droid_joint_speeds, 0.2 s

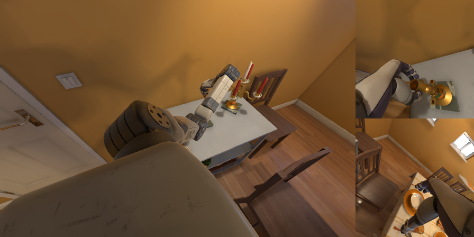R joints 56 79 -29 117 -104 86 -148, 488 -391 1321, 0 0 -100, 100 0 0, 96, tips 15 -12 123, 21 106 124, 4 106 125, -13 107 122, -28 104 102. L joints 37 19 22 73 -37 -105 71, 518 588 1070, 1 -1 -100, 38 -92 1, 31, tips 15 -23 124, 23 -69 126, 6 -69 125, -10 -40 66, -22 -39 60. Torso joints 894. Base. Head 66 50. Camera 81 70 1601, 26 59 -77, 92 -40 0

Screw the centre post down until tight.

[-0.01, 0.02, 0.01, 0.01, 0.02, -0.01, 0.00, 0.00, 0.000, 0.000, 0.000, 0.000, 0.000, 0.000, 0.000, 0.000, 0.000, 0.000, 0.000, 0.000, 0.000, 0.000, 0.000, 0.24, -0.02, 0.04, -0.37, -0.25, -0.20, 0.54, 0.69, 0.000, 0.000, 0.000, 0.000, 0.000, 0.000, 0.000, 0.000, 0.000, 0.000, 0.000, 0.000, 0.000, 0.000, 0.000, 0.000, 0.000, 0.000, 0.00, 0.00, 0.00]
